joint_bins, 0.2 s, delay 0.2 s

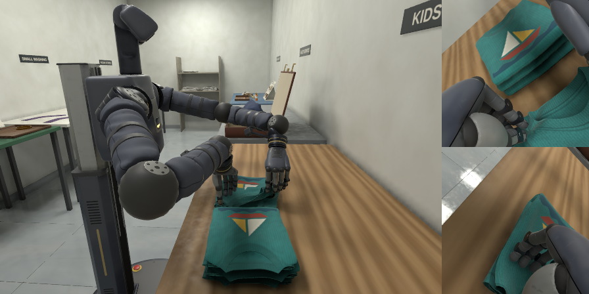R joints 50 69 -71 137 72 -54 -13, 334 -155 36, 2 -6 -100, 22 97 -5, 46, tips 15 16 125, 21 77 125, 4 78 125, -12 78 122, -27 80 109. L joints 75 -2 -82 63 103 -64 -49, 493 -176 65, -5 -3 -100, 27 96 -4, 0, tips 14 -42 125, 22 -52 126, 2 -51 126, -13 -47 122, -28 -49 109. Torso joints 642. Base. Camera 261 -907 443, 9 95 -29, 99 -10 -2

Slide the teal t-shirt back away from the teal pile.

128 128 128 128 128 128 128 93 128 130 128 128 126 128 128 126 128 128 126 128 128 126 128 128 128 128 128 128 128 128 0 128 128 128 128 128 128 128 128 128 128 128 128 128 128 128 128 128 128 128
